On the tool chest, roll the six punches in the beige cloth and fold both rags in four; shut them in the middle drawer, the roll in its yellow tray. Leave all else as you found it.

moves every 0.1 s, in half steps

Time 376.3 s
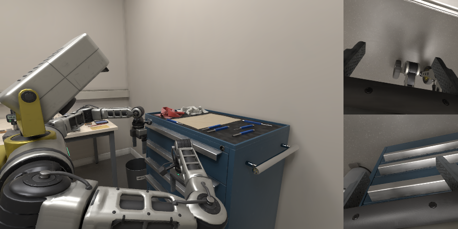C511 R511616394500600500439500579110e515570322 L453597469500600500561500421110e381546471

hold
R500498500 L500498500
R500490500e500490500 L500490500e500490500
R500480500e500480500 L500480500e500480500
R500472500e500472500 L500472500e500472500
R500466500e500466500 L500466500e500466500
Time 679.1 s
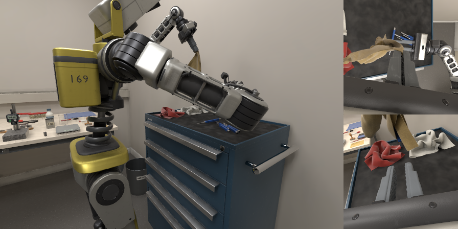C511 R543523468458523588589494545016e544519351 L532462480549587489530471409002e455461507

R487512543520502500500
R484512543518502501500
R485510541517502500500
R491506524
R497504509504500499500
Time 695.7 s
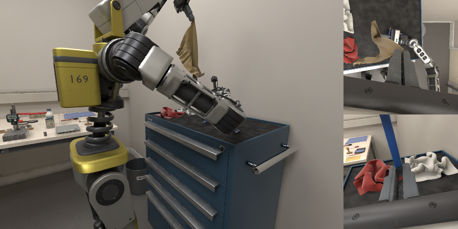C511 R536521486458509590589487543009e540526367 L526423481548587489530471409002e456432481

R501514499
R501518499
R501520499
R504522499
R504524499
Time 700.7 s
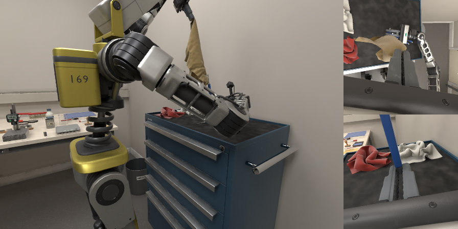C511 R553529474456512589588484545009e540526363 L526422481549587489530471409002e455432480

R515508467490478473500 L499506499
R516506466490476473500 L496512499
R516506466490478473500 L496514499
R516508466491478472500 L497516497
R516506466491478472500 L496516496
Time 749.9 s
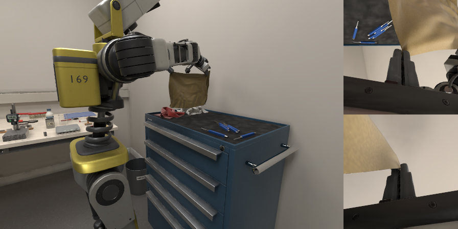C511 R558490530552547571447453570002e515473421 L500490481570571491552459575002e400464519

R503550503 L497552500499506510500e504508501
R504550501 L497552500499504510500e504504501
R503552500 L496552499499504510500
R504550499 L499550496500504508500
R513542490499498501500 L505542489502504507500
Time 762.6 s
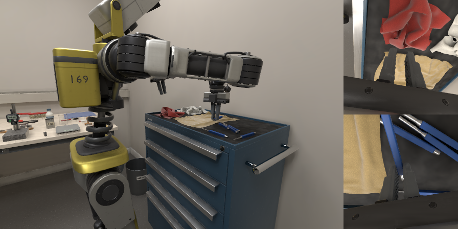C511 R551546443500600500575500433010e551494370 L487520505525597497576483562016e402469521

R482502530500536500500
R482502530500536500500
R484500529501538499500
R484500529501538499500
R482500530500536500500
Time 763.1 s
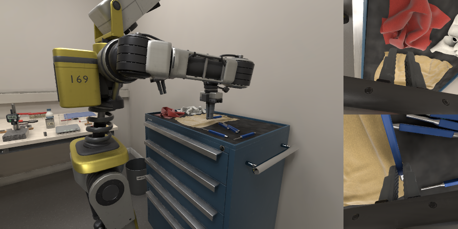C511 R547546451500600500547500412010e549494378 L487520505525597497576482562016e402469521

R481500529500536500500
R481502529500536500500
R484502529500536500500
R484500529500536500500
R484500529500536500500
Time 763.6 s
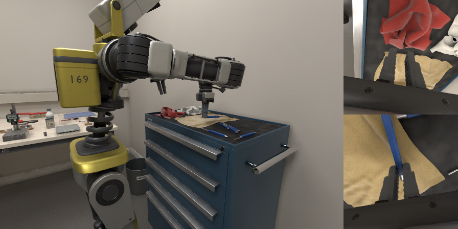C511 R542546459500600500514500401010e546495386 L487520505525597497576483562016e402469521

R482500530500536500500
R482500530501536499500
R482500530501536499500
R484502529500538500500
R482502530500538500500
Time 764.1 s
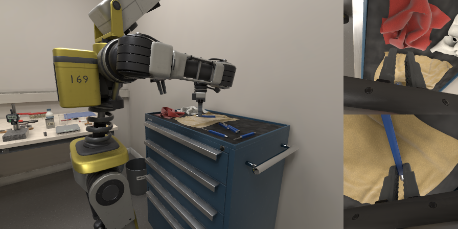C511 R537547467500600500479500402010e542495394 L487520505525597497576483562016e402469521

R482500530500536500500
R482500530500536500500
R484500529500536500500
R484500529501536499500
R484500529501536499500
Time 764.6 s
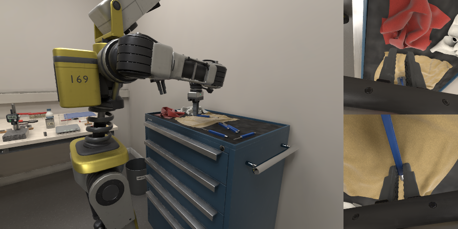C511 R532547475500600500447500415010e537495402 L487520505525597497576483562016e402469521

R482500530500536500500
R482500530500536500500
R482500530500536500500
R482500530500536500500
R483500526500534500500
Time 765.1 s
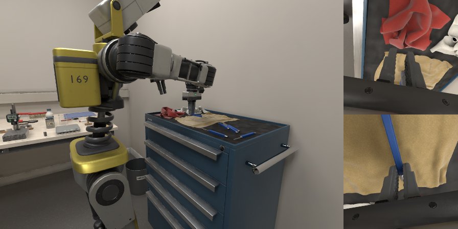C511 R528547483500600500422500438010e529495410 L487520505525597497576483562016e402469521

R490500516501522499500
R497500506
R500500500500500500500
hold
R500502500
R500518500
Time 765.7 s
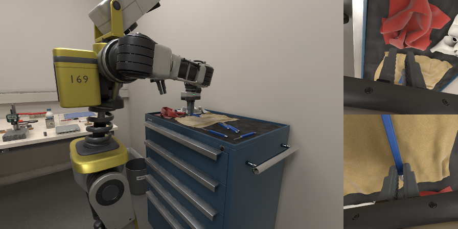C511 R527548484500600500418500443010e527495412 L487520505525597497576483562016e402469521

R500534500
R500532500
R500520500
R500508500
hold
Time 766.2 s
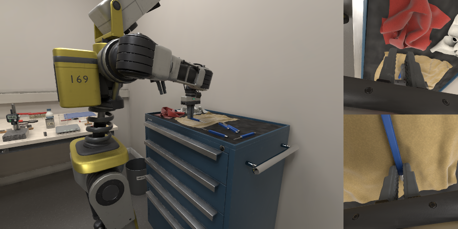C511 R527554484500600500418500443010e527498412 L487520505525597497576483562016e402469521

hold
R500500500500500500510
R500500500500500500506
hold
hold
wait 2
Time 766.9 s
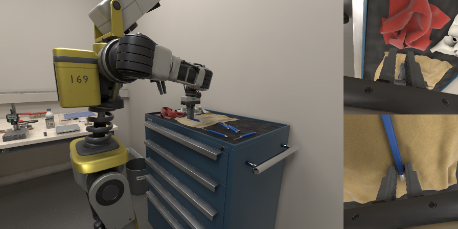C511 R527554484500600500418500443016e527498412 L487520505525597497576483562016e402469521

R500482500
R500450500
R500446500
R500472500
R500494500
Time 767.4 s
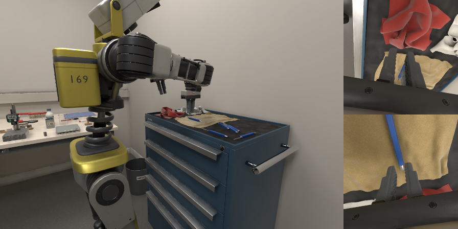C511 R527545484500600500418500443016e528494412 L486520505525597497576482562016e402469521

hold
hold
R508500486500486500500
R518502473500470500500
R522502466500464500500
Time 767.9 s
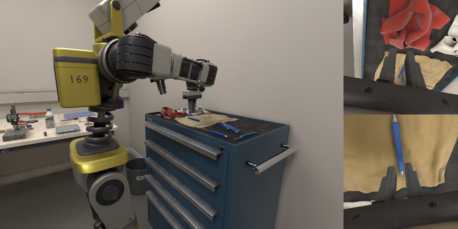C511 R529546481500600500427500432016e530494409 L487520505525597497576483562016e402469521

R521502467500462500500
R521502467499462501500
R521500467499464501500
R521500467500464500500
R521502467500464500500
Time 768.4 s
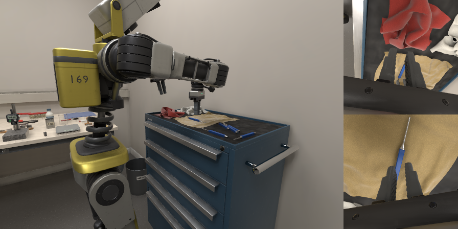C511 R535546472500600500455500411016e538495400 L487520505525597497576483562016e402469521

R521502467500464500500
R521500467500464500500
R521500467500464500500
R521500467500464500500
R521502467500464500500
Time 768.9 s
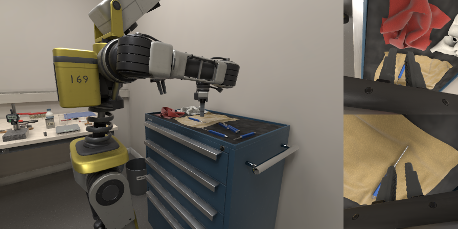C511 R541546463500600501488501401016e543495391 L487520505525597497576483562016e402469521

R522502468499464499500
R522500468499464499500
R521500467500464500500
R521500467499464501500
R521502467499462501500
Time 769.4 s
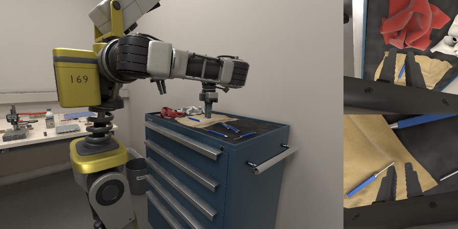C511 R546546454500600500522500402016e547495383 L487520505525597497576483562016e402469521

R519500469500462500500
R521502467500464500500
R521502467500464500500
R521500467500464500500
R519500469500464500500
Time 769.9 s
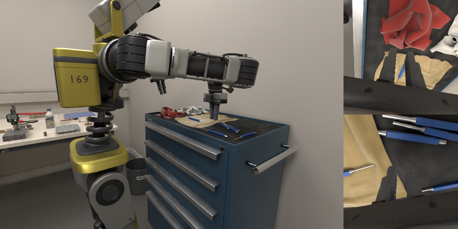C511 R552546445500600500554500416016e550494374 L487520505525597497576483562016e402469521

R522500468500464500500
R522502468500464500500
R522502468500464500500
R521500467500464500500
R521500467500464500500
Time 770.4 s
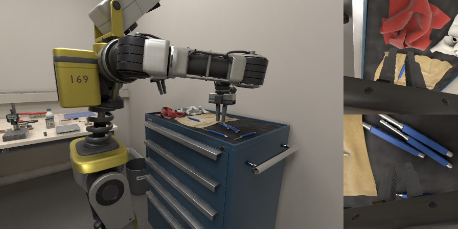C511 R558547436500600500579500439016e551494365 L487520505525597497576483562016e402469521

R521500467500464500500
R521500467500464500500
R521502467500462500500
R521502467500462500500
R521500467500464500500
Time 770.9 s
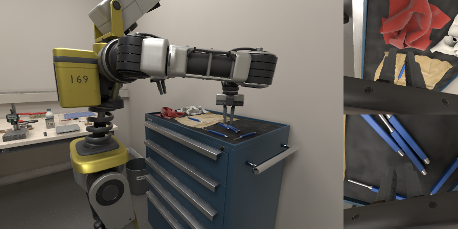C511 R563547427500600501595500470016e552493356 L487520505525597497576483562016e402469521

R519500469500464500500
R519500469500464500500
R521500467499464499500
R522500468499464499500
R521502470500466500500
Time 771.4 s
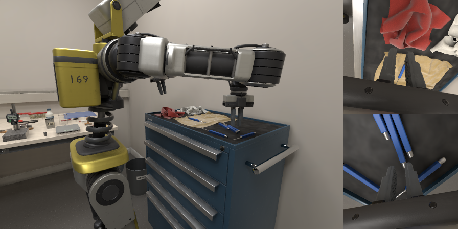C511 R569547418500600500600500504016e551493349 L487520505525597497576483562016e402469521

R512502481499478501500
hold
R500498500500500500500
hold
R500502500
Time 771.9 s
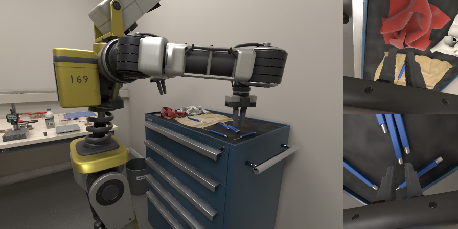C511 R570547417500600500599500510016e551493347 L487520505525597497576482562016e402469521

R500518500
R501532499
R501528499
R500520500
R499514501
